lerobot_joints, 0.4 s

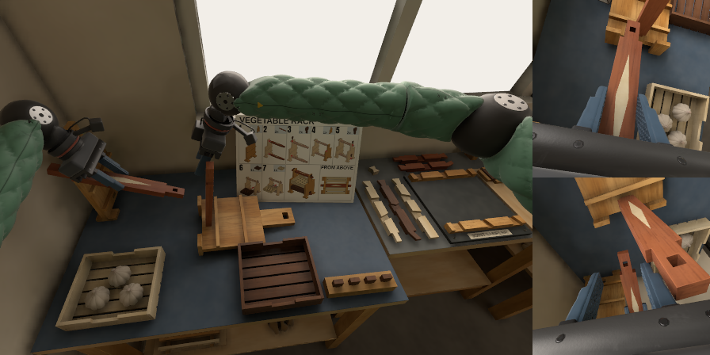R joints 97 1 -92 72 -77 65 -15, 824 347 268, 4 43 -90, -100 8 -1, 50. L joints 69 60 -53 75 105 -100 -78, 841 557 232, -4 -49 -87, -100 7 0, 37. Torso joints 641. Camera 327 294 711, 67 -17 -72, -22 -98 2
{"right_j1.pos": 97.0, "right_j2.pos": 0.7, "right_j3.pos": -91.6, "right_j4.pos": 72.1, "right_j5.pos": -77.0, "right_j6.pos": 65.1, "right_j7.pos": -15.5, "right_grip.pos": 45, "left_j1.pos": 69.1, "left_j2.pos": 60.4, "left_j3.pos": -53.0, "left_j4.pos": 75.4, "left_j5.pos": 104.6, "left_j6.pos": -99.9, "left_j7.pos": -78.0, "left_grip.pos": 34, "t1.pos": 640.6}

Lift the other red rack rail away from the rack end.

{"right_j1.pos": 97.0, "right_j2.pos": 0.7, "right_j3.pos": -91.5, "right_j4.pos": 72.0, "right_j5.pos": -76.8, "right_j6.pos": 65.3, "right_j7.pos": -15.5, "right_grip.pos": 0, "left_j1.pos": 69.1, "left_j2.pos": 60.3, "left_j3.pos": -52.8, "left_j4.pos": 75.3, "left_j5.pos": 104.6, "left_j6.pos": -100.3, "left_j7.pos": -77.8, "left_grip.pos": 0, "t1.pos": 640.5}
